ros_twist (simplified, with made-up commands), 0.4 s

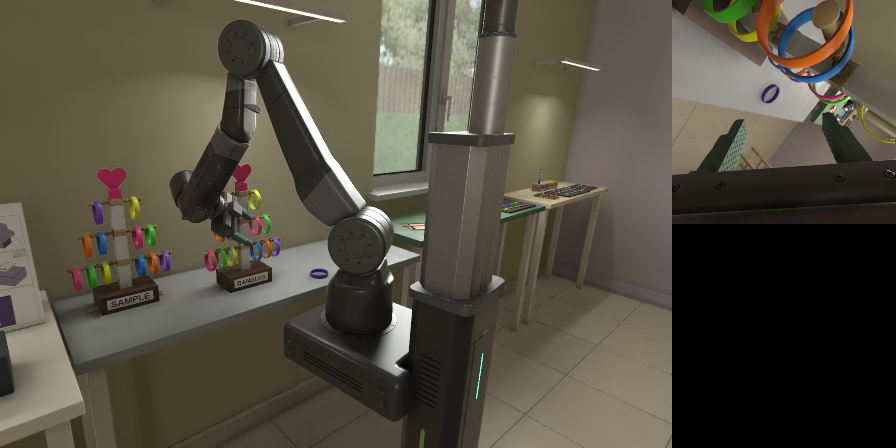R 486 -26 195, 5 -79 -61, 59 -47 66, 76. Base. Camera -419 636 522, 63 -73 -27, -75 -66 3

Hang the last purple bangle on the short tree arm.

twist: {linear: {x: -0.054, y: -0.132, z: -0.053}, angular: {x: 0.69, y: -0.04, z: 0.04}}
gripper: {position: 0.076}
cmd_vel: {linear: {x: 0.000, y: 0.000}, angular: {z: 0.000}}
